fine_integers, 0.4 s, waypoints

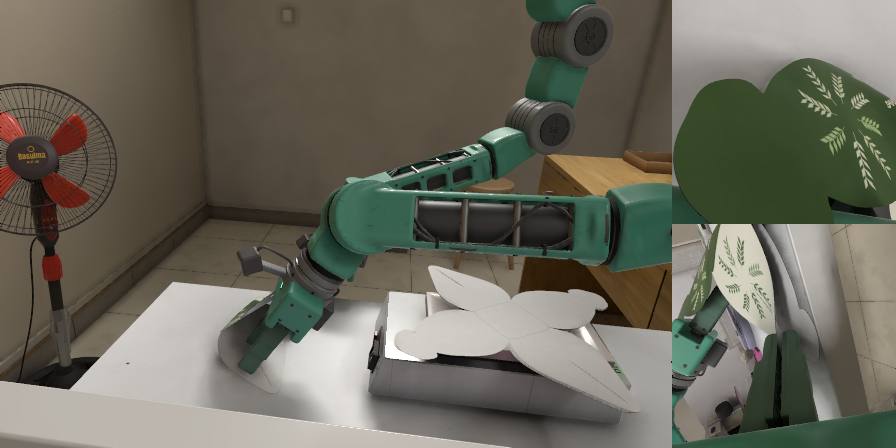R 312 78 761, 18 89 -43, -8 -42 -90, 2. L 382 223 758, 56 5 -83, 9 -100 0, 41. Base. Camera 216 731 1153, 11 -93 -36, -99 -13 3
31213,7779,76132,-20041,1968,-1343,157,38218,22313,75806,-29733,-1353,-9176,4117,0,0,0

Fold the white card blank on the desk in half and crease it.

31015,7753,75732,-20070,1960,-1322,0,37795,22460,76206,-29730,-1447,-8978,4161,-1,1,-1
